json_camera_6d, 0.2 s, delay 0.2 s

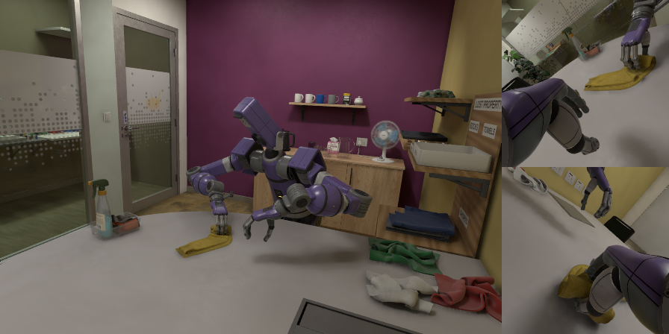R -127 290 1380, 3 100 -4, 26 -5 -96, 26, tips 15 27 124, 21 67 125, 4 69 125, -13 67 122. L 25 257 1131, -22 95 24, 97 24 -9, 47, tips 15 -16 125, 21 -78 126, 4 -78 126, -12 -79 121. Base. Camera 617, 4 -97 -22
{"right": {"position": [-0.127, 0.290, 1.380], "rotation": [0.965, -0.017, 0.260, 0.259, -0.046, -0.965], "gripper": 0.026, "thumb": [0.015, 0.027, 0.124], "index": [0.021, 0.067, 0.125], "middle": [0.004, 0.069, 0.125], "ring": [-0.013, 0.067, 0.122]}, "left": {"position": [0.025, 0.257, 1.131], "rotation": [0.148, -0.215, 0.965, 0.965, 0.244, -0.094], "gripper": 0.047, "thumb": [0.015, -0.016, 0.125], "index": [0.021, -0.078, 0.126], "middle": [0.004, -0.078, 0.126], "ring": [-0.012, -0.079, 0.121]}, "base": [0.000, 0.000, 0.000]}

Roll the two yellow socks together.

{"right": {"position": [-0.127, 0.293, 1.378], "rotation": [0.965, -0.017, 0.260, 0.258, -0.070, -0.964], "gripper": 0.000, "thumb": [0.019, 0.063, 0.110], "index": [0.020, 0.045, 0.118], "middle": [0.004, 0.056, 0.121], "ring": [-0.013, 0.062, 0.122]}, "left": {"position": [0.025, 0.257, 1.130], "rotation": [0.149, -0.214, 0.966, 0.965, 0.246, -0.094], "gripper": 0.046, "thumb": [0.015, -0.016, 0.125], "index": [0.021, -0.077, 0.125], "middle": [0.004, -0.078, 0.125], "ring": [-0.012, -0.079, 0.121]}, "base": [0.000, 0.000, 0.000]}
